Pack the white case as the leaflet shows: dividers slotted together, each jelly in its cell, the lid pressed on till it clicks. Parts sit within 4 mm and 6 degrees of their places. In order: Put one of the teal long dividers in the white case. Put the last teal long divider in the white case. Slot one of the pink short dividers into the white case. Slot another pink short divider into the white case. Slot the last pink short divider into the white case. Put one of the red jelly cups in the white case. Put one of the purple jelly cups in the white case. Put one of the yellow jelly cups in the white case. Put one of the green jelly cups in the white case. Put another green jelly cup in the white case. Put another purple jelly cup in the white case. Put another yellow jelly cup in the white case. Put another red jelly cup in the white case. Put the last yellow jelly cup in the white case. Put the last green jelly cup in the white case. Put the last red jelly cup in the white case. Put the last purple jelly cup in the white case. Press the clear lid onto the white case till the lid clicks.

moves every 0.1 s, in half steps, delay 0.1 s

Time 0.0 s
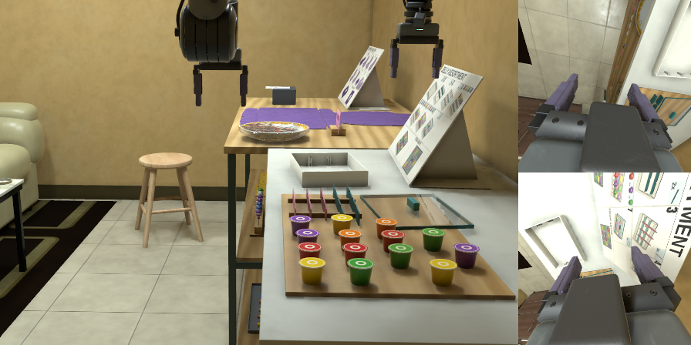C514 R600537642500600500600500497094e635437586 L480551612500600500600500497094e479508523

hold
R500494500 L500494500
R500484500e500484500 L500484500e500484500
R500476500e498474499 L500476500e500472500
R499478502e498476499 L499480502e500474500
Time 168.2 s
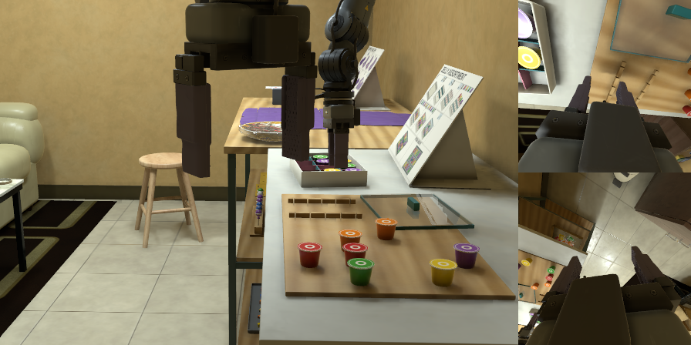C514 R498533380500600500419500441094e435432403 L545580577501599485507485401049e573443609

L493500393504500499500
L491500392504500499500
L493500394504500501500e498554461
L493500393504500501500
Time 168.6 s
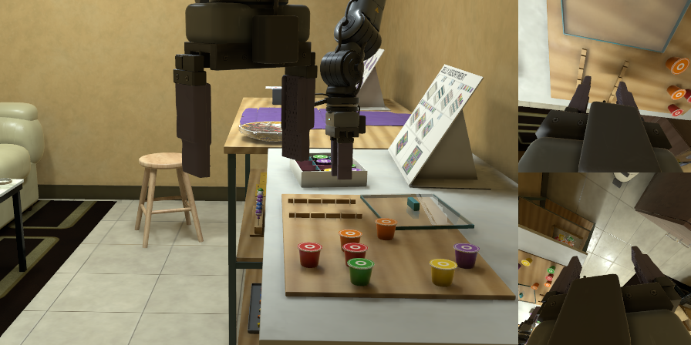C514 R497533380500600500419500441094e435432403 L543580553501599489507489401049e572453604

L493500393506500500500
L493500394506500500500
L493500394504500501500
L493500394504500501500
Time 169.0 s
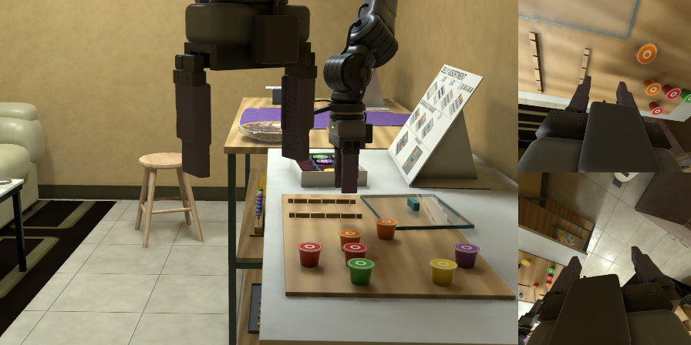C514 R497533380500600500419500441094e435432403 L542580529501600493507493401049e570467593

L493500393506500500500e455578431
L493500393506500500500e436584433
L489500398e427578428
L494500397506500500500e424568418
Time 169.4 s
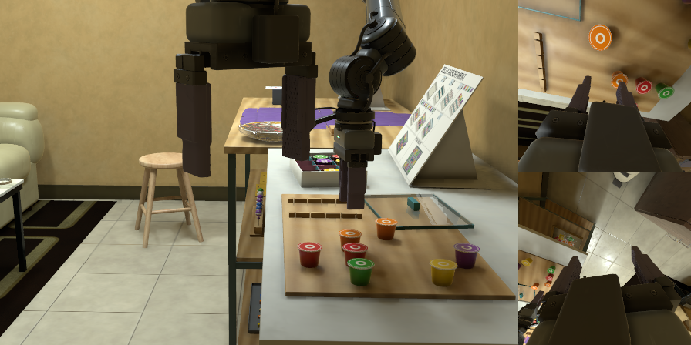C514 R498533380500600500419500441094e435432403 L541580505500600496507496400049e561484577

L494502401506500500500e426554411
L494512422e445534429
L495522452
L499520479501500498500
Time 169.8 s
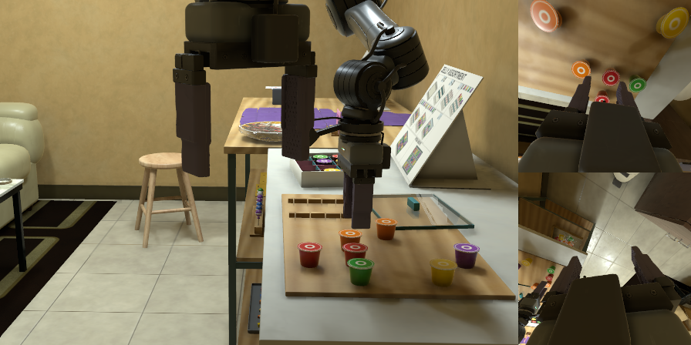C514 R497533380500600500419500441094e435432403 L539581484500600499507500400049e546496560

L502512492
hold
hold
L500500500
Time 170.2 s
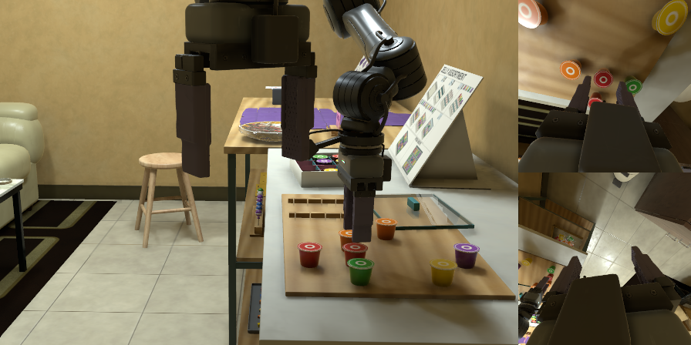C514 R497533380500600500419500441094e435432403 L539584481500600500507500400049e546496556

hold
L500504500
L501516503
L501530504
L499532504
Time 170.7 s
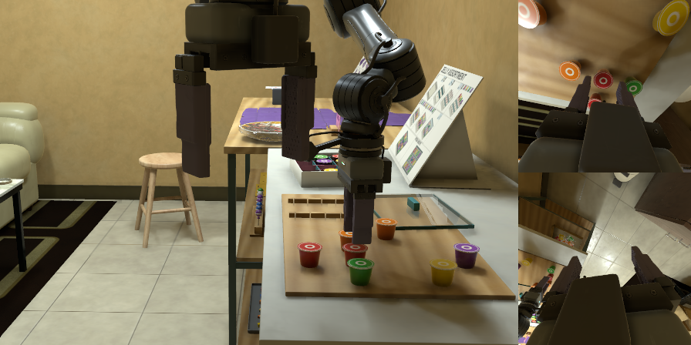C514 R498533380500600500419500441094e435432403 L539586481500600500507500400049e546496556

L499524502
L498514499
hold
L500500500
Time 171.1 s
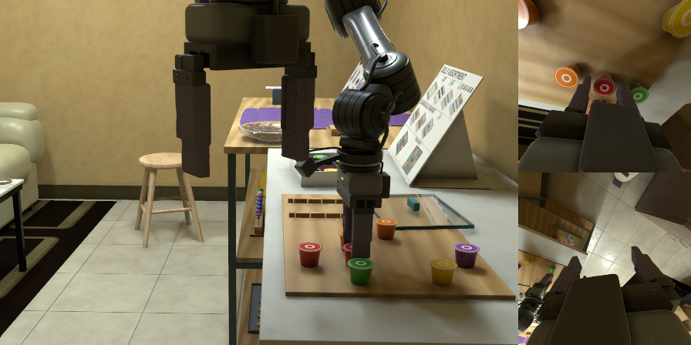C514 R497533380500600500419500441094e435432403 L539591481500600500507500400049e546496556

L500500500500500500489
hold
hold
hold
hold
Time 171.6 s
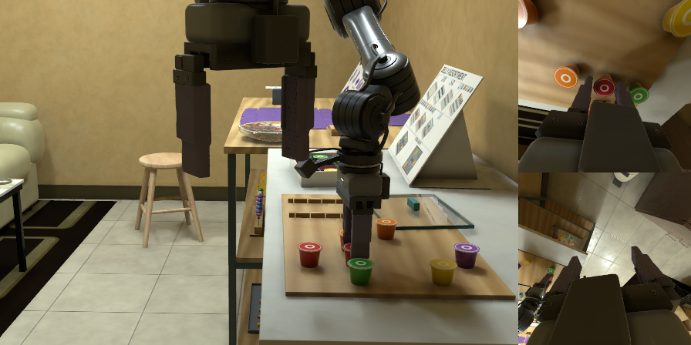C514 R497533380500600500419500441094e435432403 L539592481500600500507500400039e546496556

hold
L500470500
L501442504
L501436528e463514543
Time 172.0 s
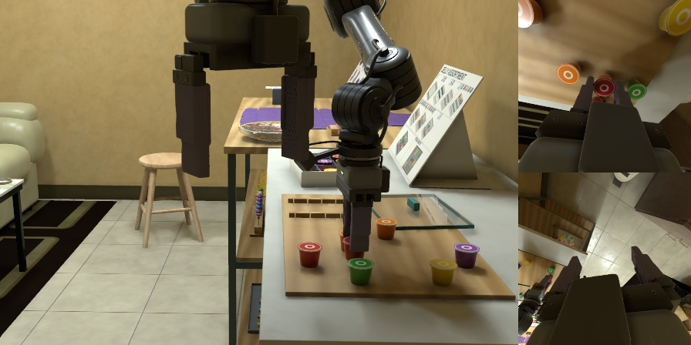C514 R497533380500600500419500441094e435432403 L539587481500600500507500400039e546496556

L503442556e435520565
L503468587e447508584
L508490604
L510500611
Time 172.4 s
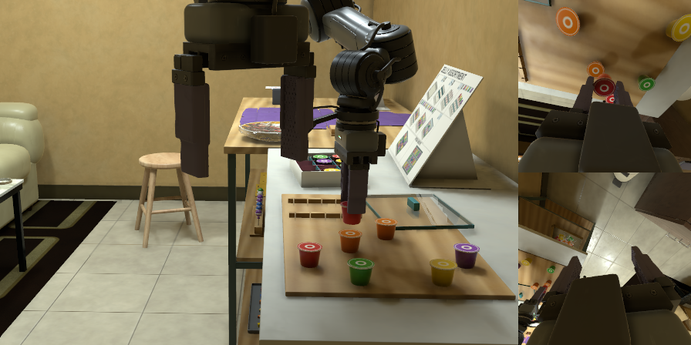C514 R497533380500600500419500441094e435432403 L539577495500600499507499400039e536499570

L508502610
L506502609
L505500607
L505500607
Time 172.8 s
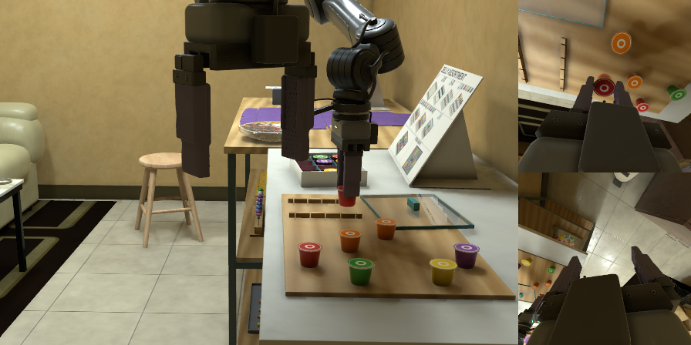C514 R497533380500600500419500441094e435432403 L541577520500600500507500400039e539490593

L505500607
L507500607e531418573
L507500607
L507500607
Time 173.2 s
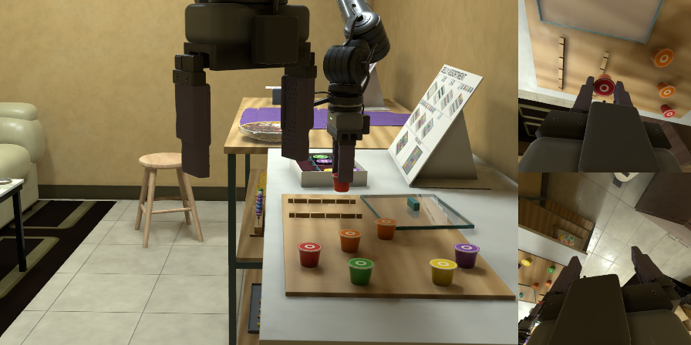C514 R497533380500600500419500441094e435432403 L542577544500600500507500400039e544473612

L505500607e539410540
L507500607e541412528
L507500607
L504500609e535428509
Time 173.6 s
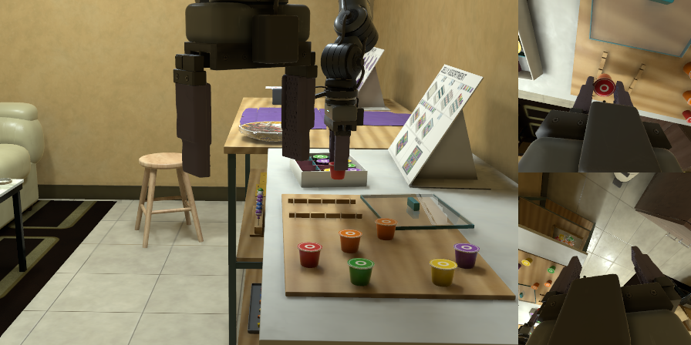C514 R498533380500600500419500441094e435432403 L543577568500600500507500400039e552454622

L505500607e557434487
L507500606e561446474
L507500607e552460471
L504500609e538472475
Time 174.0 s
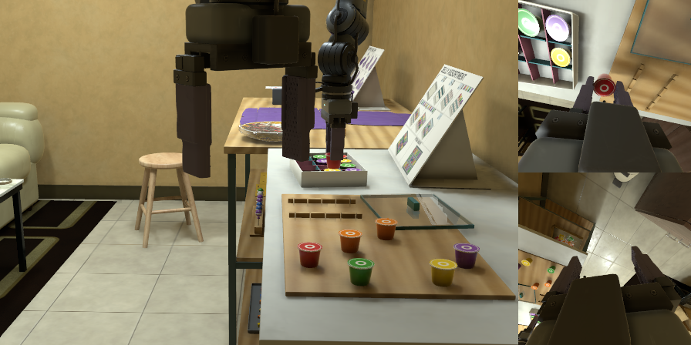C514 R498533380500600500419500441094e435432403 L544577592500600500507500400039e563439621

L506500609e523484482
L507500606e511494491
L506502603e503502497
L504506583e495510503
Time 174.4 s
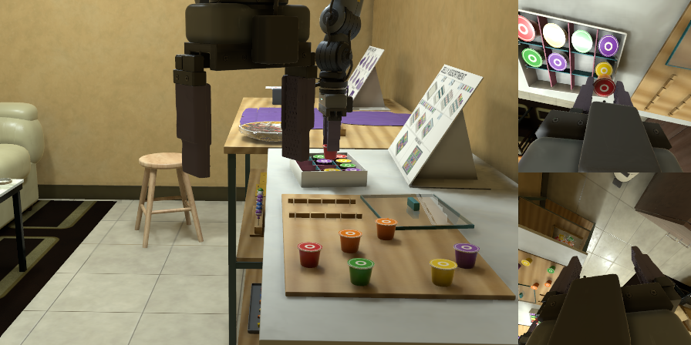C514 R498533380500600500419500441094e435432403 L545577617500600500507500400039e568435617

L502512558e490514505
L499516529
L499514508
L499510502
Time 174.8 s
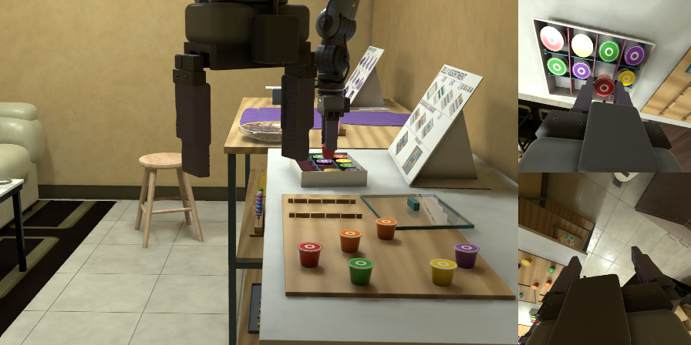C514 R497533380500600500419500441094e435432403 L546580627500600499507499400039e567438617

hold
L503502499
hold
L500500500
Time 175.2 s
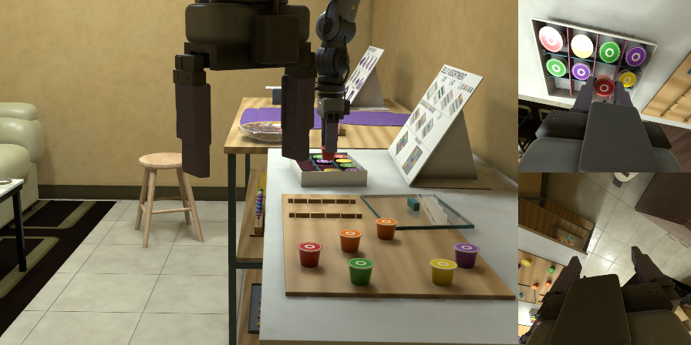C514 R498533380500600500419500441094e435432403 L546581628500600500507500400039e566439618

hold
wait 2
L498516499
L498534499
L499542497
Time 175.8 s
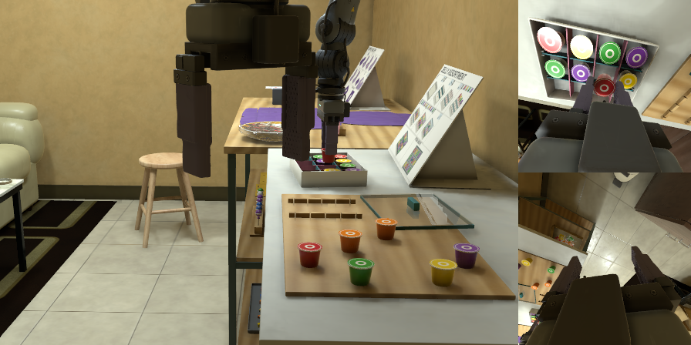C514 R498533380500600500419500441094e435432403 L546582628500600500507500400039e565440618

L501538498
L500530500
L499520502
L500510500
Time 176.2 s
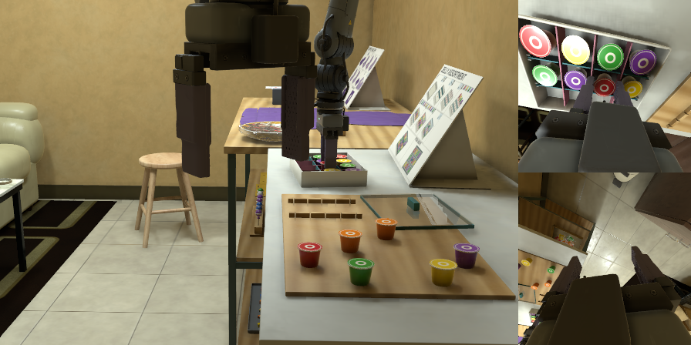C514 R498533380500600500419500441094e435432403 L545591627500600500507500400039e560447620

hold
hold
L503502499500500500503
hold
hold
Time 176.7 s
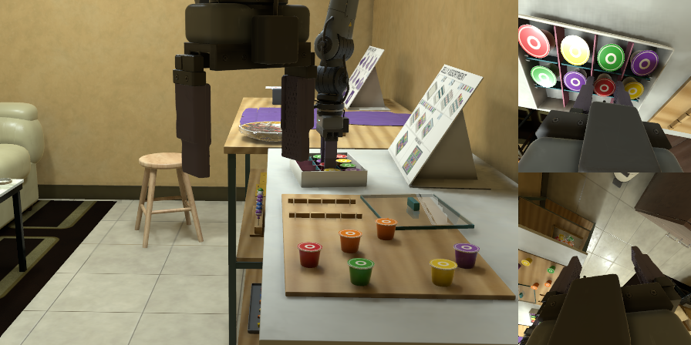C514 R497533380500600500419500441094e435432403 L545592628500600500507500400039e559448620

hold
hold
L500502500
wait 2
L500474500
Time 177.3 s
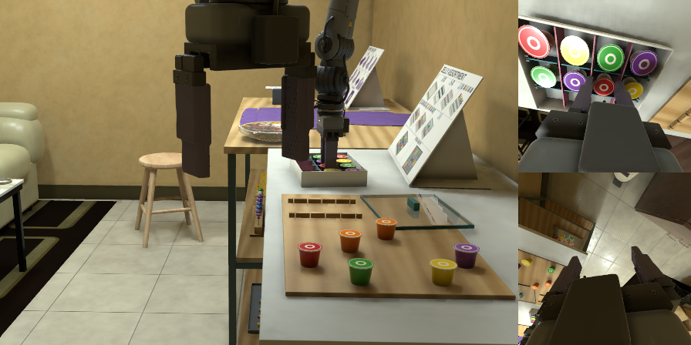C514 R498533380500600500419500441094e435432403 L546592627500600500507500400042e559448620

L502450494500500500506
L506446468
L509456434
L510476411
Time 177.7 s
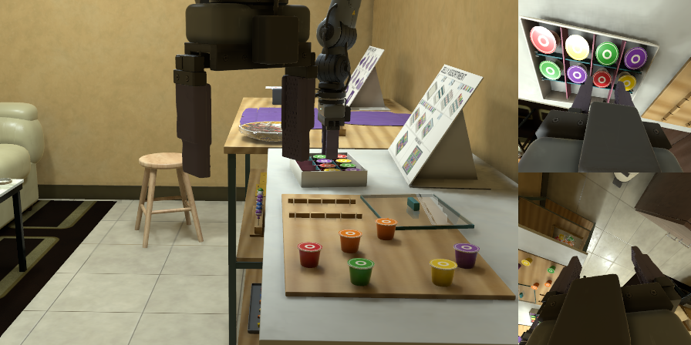C514 R498533380500600500419500441094e435432403 L546583625500600500507500400042e565440618

L513494401
L513500397
L513500395
L513500397
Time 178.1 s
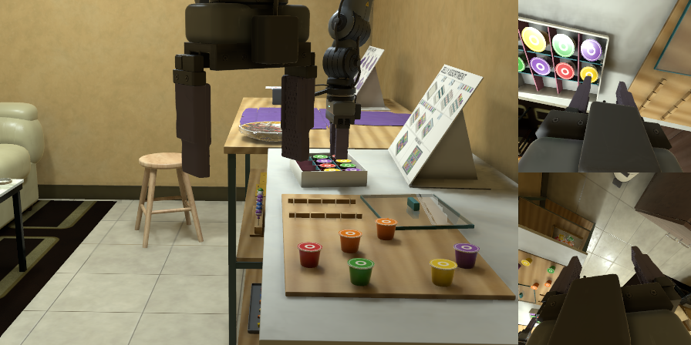C514 R497533380500600500419500441094e435432403 L549580603500600500507500400048e570438614

L512500399
L513500397
L515500397
L513500397
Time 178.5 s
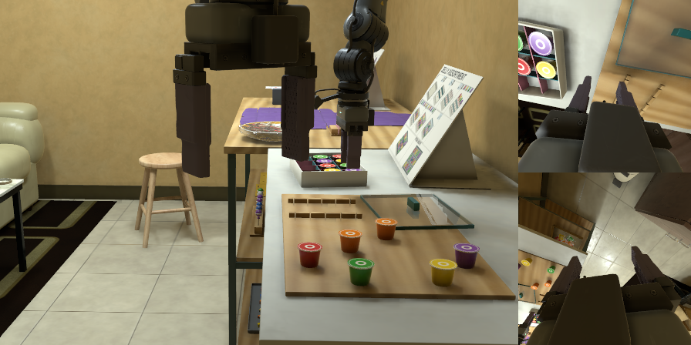C514 R498533380500600500419500441094e435432403 L552580580500600500507500400048e570443612

L513500397
L513500397
L515500397
L514500399e492562460
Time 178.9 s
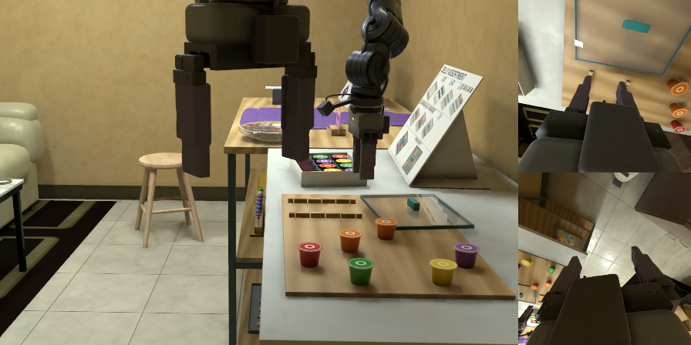C514 R498533380500600500419500441094e435432403 L556580557500600500507500400048e568454608

L513500397
L513500397
L512500399
L515500397
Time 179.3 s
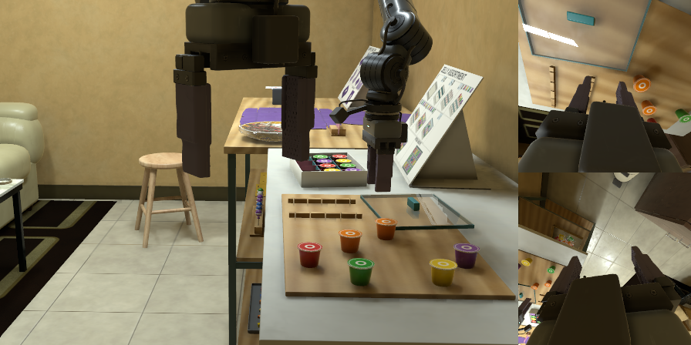C514 R498533380500600500419500441094e435432403 L559580537500600500507500400048e566468598

L515500397
L513500397
L513500397
L513500397
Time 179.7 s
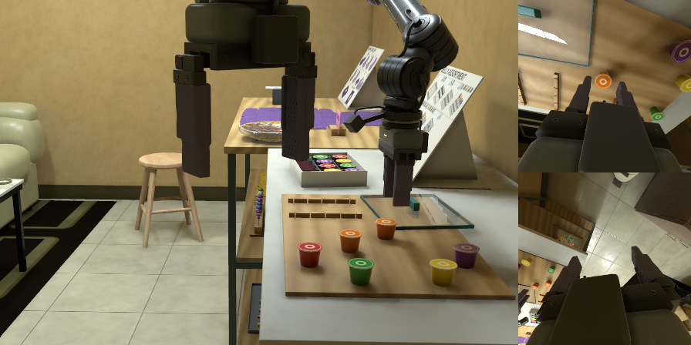C514 R498533380500600500419500441094e435432403 L562580511500600500507500400048e563481581

L512498399e498520405
L512498399
L515500397
L512500399
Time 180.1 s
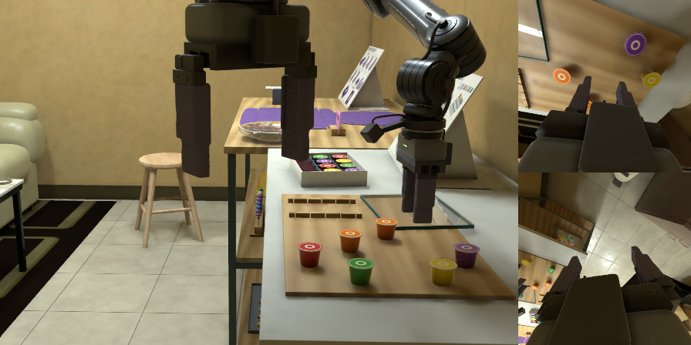C514 R498533380500600500419500441094e435432403 L566580488500600500507500400048e562486559

L513502403
L510510425
L505520451
L502520480
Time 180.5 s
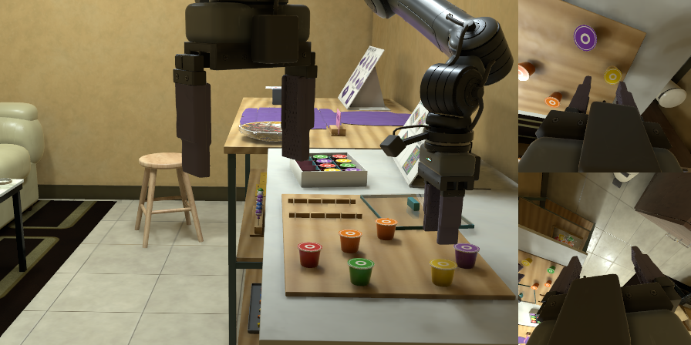C514 R498533380500600500419500441094e435432403 L568581467500600500507500400048e559486538

L502514494
hold
hold
hold
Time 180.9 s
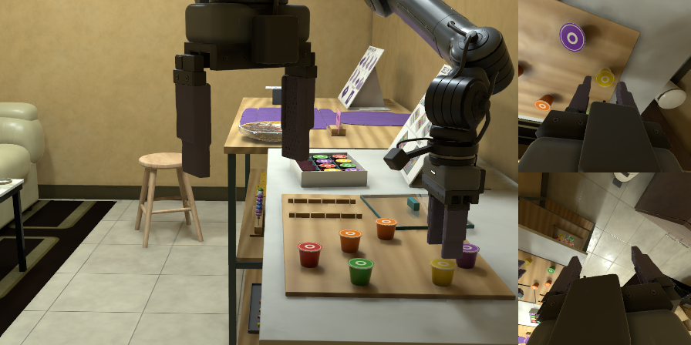C514 R498533380500600500419500441094e435432403 L569584464500600500507500400048e558486534

L500516500
L501532498
L501534498
L501526498
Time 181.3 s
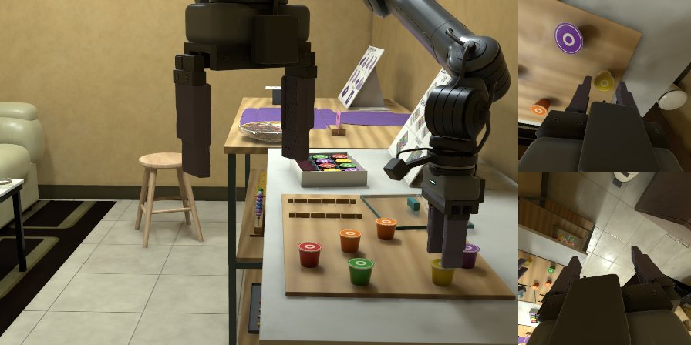C514 R497533380500600500419500441094e435432403 L569589464500600500507500400048e557486532

L500514500
hold
hold
L500500500500500500490
hold
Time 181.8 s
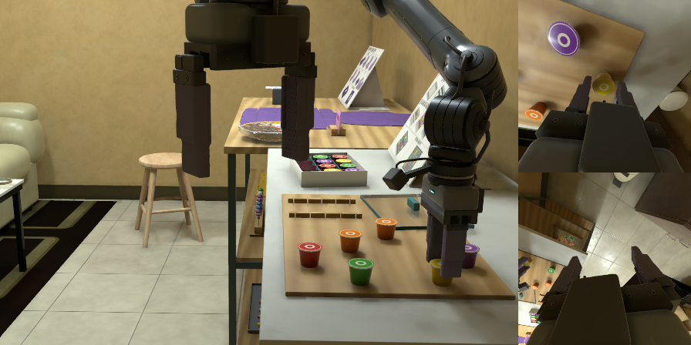C514 R497533380500600500419500441094e435432403 L569591464500600500507500400048e556486530

L500500500
hold
L500500500500500500497
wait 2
L500472500500500500496
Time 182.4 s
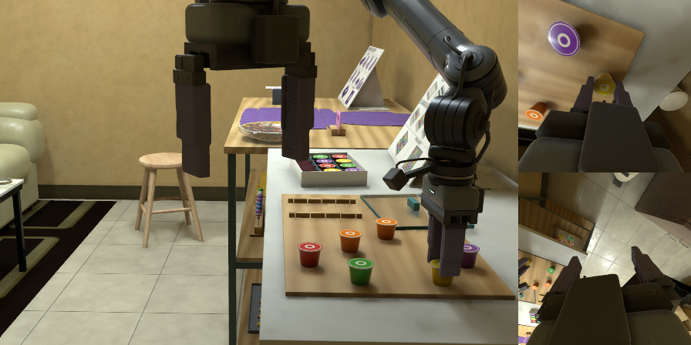C514 R498533380500600500419500441094e435432403 L569591464500600500507500400039e556486530

L501444504500500500509
L498436527e526498549
L491442552502500501500
L486464582504500501500
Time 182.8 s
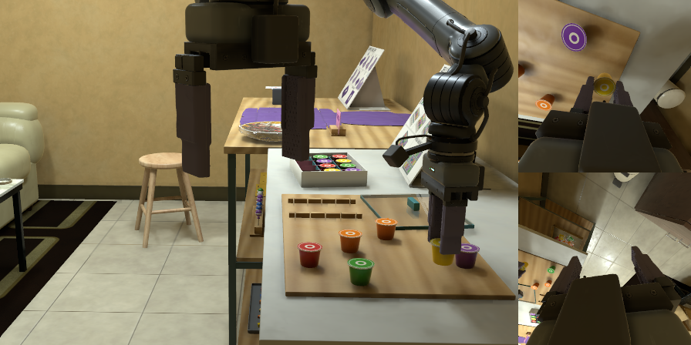C514 R498533380500600500419500441094e435432403 L568582466500600500507500400039e559486537

L482488599504500501500
L478502606504500501500
L480502607504500501500
L480500605504500501500
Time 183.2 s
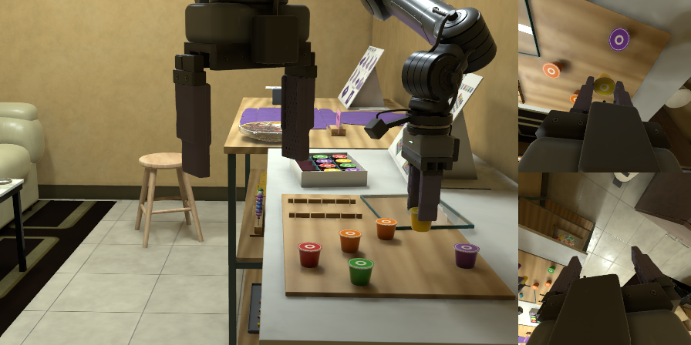C514 R497533380500600500419500441094e435432403 L564577486500600502507502400039e561487557

L480500605504500499500
L480502605504500499500e510472585
L481502603504500501500e511464582
L481500603504500501500e507458580
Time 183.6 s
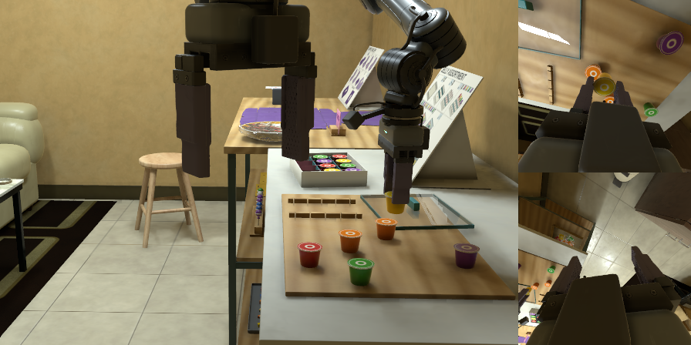C514 R497533380500600500419500441094e435432403 L560577510500600505507505400039e562483577

L479500603
L478502604504500501500
L480500605
L481500603502500501500
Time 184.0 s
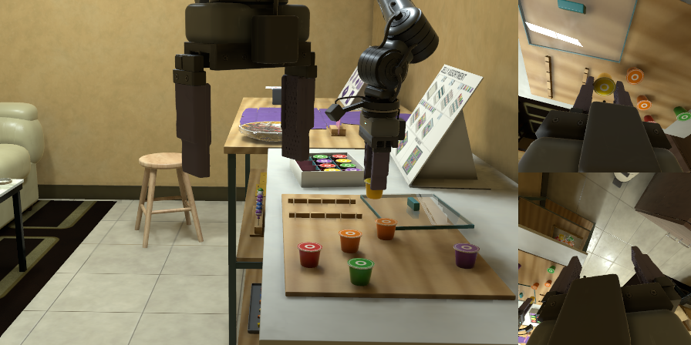C514 R497533380500600500419500441094e435432403 L555577533500600508507508401039e564473595

L480500605504500501500
L481500603
L481500603503500499500
L480500605503500499500
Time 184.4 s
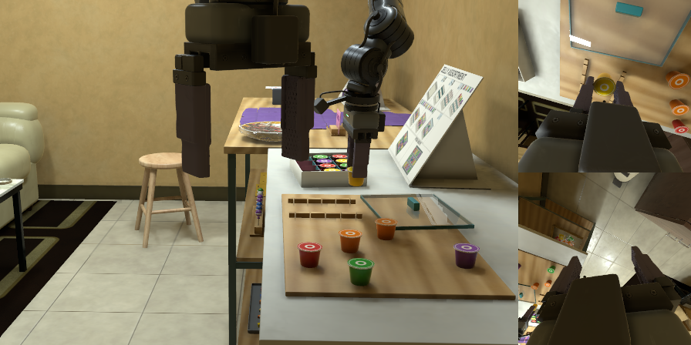C514 R497533380500600500419500441094e435432403 L550577556499600510507510401039e566458607

L478500604504500501500
L481500603
L481500603503500499500
L480500605504500499500
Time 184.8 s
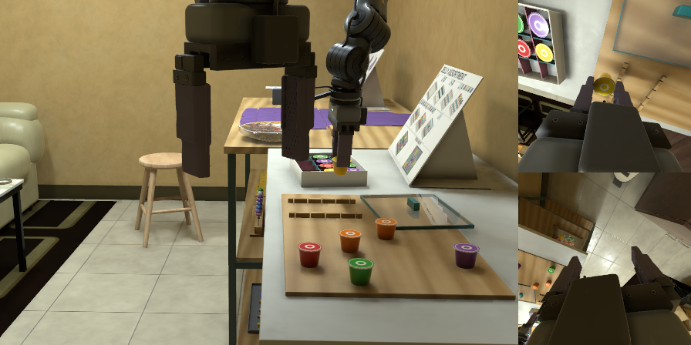C514 R498533380500600500419500441094e435432403 L545577580499599512507512401039e568445613

L480500605
L481500603502500501500
L480500605504500499500
L478500604
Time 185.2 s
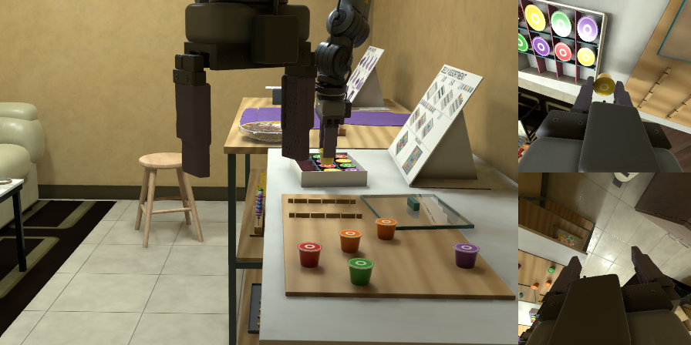C514 R498533380500600500419500441094e435432403 L541577603499599514507515401039e569439615

L479500603502500501500
L478498604504500501500e491504508
L479498603504500499500e492508506
L481500601503500499500
